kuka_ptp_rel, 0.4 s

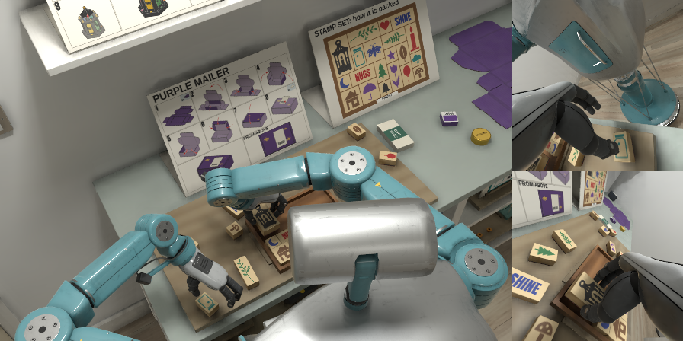R joints 104 -10 -100 63 81 -115 153, 522 -12 83, 0 -1 -100, 11 -99 1, 43, tips 15 17 124, 21 75 125, 4 75 125. L joints 104 58 -96 119 125 -74 -75, 355 180 101, 0 0 -100, 64 77 0, 66, tips 16 -6 125, 21 -87 125, 4 -87 126. Torso joints 230. Base. Camera -226 267 1182, 61 -22 -76, -39 -92 -5

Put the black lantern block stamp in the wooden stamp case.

R: PTP_REL {A1 -1.16, A2 -0.17, A3 -0.15, A4 -1.36, A5 -0.03, A6 0.46, A7 -0.55}
R: GRIP(28.1)
L: GRIP(65.8)
